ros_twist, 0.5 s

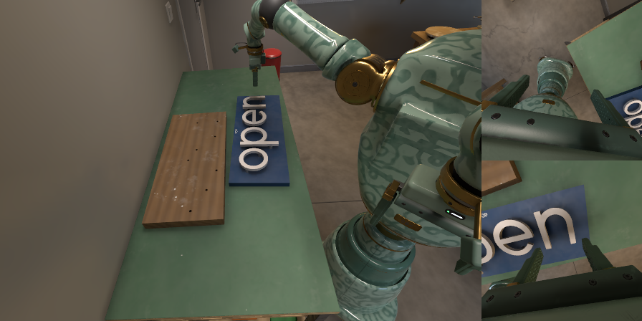R -153 -745 161, -2 -2 -100, -78 -63 3, 70. L 348 -17 333, 0 0 -100, 0 -100 0, 110. Base. Camera 635 -99 698, -49 -49 -73, -66 75 -6

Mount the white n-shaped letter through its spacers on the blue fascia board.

right_twist: {linear: {x: -0.015, y: -0.015, z: 0.034}, angular: {x: 0.00, y: 0.00, z: 0.00}}
right_gripper: {position: 0.070}
left_twist: {linear: {x: 0.000, y: 0.000, z: 0.000}, angular: {x: 0.00, y: 0.00, z: 0.00}}
left_gripper: {position: 0.110}
cmd_vel: {linear: {x: 0.000, y: 0.000}, angular: {z: 0.000}}
